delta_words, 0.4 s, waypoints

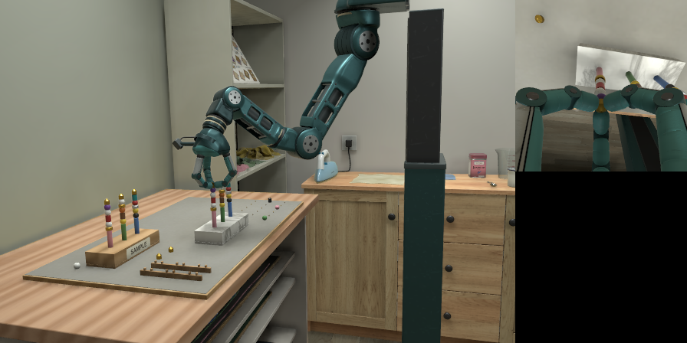R -127 252 1300, -1 100 3, 63 -1 77, 8, tips 0 -12 135, 10 6 135, -11 6 135. Base. Camera 405, 0 16 99, 100 3 0

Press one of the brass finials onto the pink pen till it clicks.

R left 1 down 4 away 1 tipaway 3 tipleft 1 close 8t500503498i495497497m505497497 B500500500
